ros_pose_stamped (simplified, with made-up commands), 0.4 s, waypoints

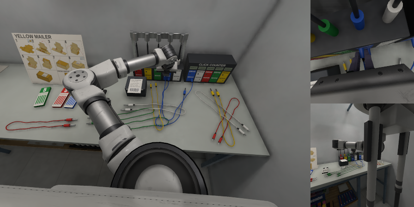R 837 -25 86, 48 -1 -88, 0 -100 1, 14. Base. Head 4 54. Camera 242 5 578, 59 4 -81, 6 -100 0
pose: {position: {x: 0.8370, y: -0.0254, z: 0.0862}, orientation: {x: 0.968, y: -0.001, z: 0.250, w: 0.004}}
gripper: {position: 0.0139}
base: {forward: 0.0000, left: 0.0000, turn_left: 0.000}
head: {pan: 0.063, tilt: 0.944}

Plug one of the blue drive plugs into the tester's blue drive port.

pose: {position: {x: 0.8516, y: -0.0254, z: 0.0860}, orientation: {x: 0.963, y: -0.001, z: 0.270, w: 0.008}}
gripper: {position: 0.0000}
base: {forward: -0.0001, left: 0.0000, turn_left: 0.000}
head: {pan: 0.060, tilt: 0.942}
